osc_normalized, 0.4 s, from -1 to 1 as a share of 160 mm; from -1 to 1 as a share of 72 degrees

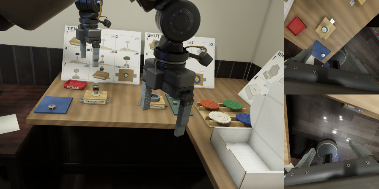R 566 -238 217, 0 0 -100, 0 -100 0, 110. L 588 236 212, 0 0 -100, 0 -100 0, 110. Camera 268 -554 462, 55 73 -41, 82 -56 10

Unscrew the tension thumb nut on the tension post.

[0.000, -0.001, 0.000, 0.000, 0.000, 0.000, -1.00, 0.036, 0.039, -0.021, 0.000, 0.000, -0.502, -0.32]
